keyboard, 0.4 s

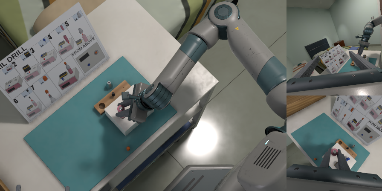R -71 1566 471, -49 87 8, 17 0 99, 26. L -284 1333 155, -1 7 100, 98 21 -1, 128. Camera 1721, 1 95 32, 100 -1 0

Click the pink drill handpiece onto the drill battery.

R> a1 f2 x26
